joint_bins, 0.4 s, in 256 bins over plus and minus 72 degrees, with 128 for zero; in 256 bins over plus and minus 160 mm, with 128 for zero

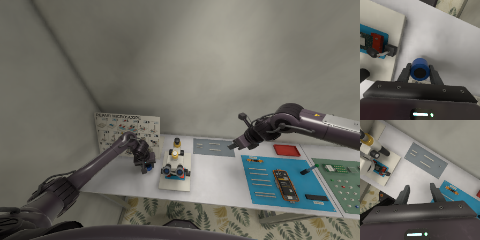R joints 100 61 -118 111 -52 -6 -79, 499 -234 283, 27 18 -95, 59 -81 2, 54. L joints 24 34 -41 76 -72 -47 115, 441 227 64, 0 0 -100, -25 97 0, 45. Torso joints 946. Base. Head 5 48. Camera 135 7 836, 67 6 -74, 9 -100 0

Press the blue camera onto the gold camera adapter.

128 128 128 128 128 128 128 124 160 140 93 150 110 151 164 81 129 128 128 128 128 128
